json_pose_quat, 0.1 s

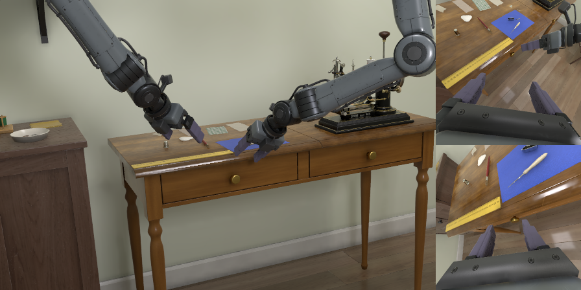R 312 41 128, 67 32 -67, 1 -91 -42, 58. L 241 256 229, 42 -57 -70, -80 -59 0, 94. Base. Camera -1136 665 572, 91 -33 -25, -36 -93 -5
{"right": {"position": [0.312, 0.041, 0.128], "rotation": [0.205, -0.911, 0.073, -0.350], "gripper": 0.058}, "left": {"position": [0.241, 0.256, 0.229], "rotation": [0.172, 0.824, -0.416, 0.344], "gripper": 0.094}, "base": [0.000, 0.000, 0.000]}

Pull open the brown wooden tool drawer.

{"right": {"position": [0.311, 0.042, 0.108]}, "left": {"position": [0.241, 0.256, 0.209]}}
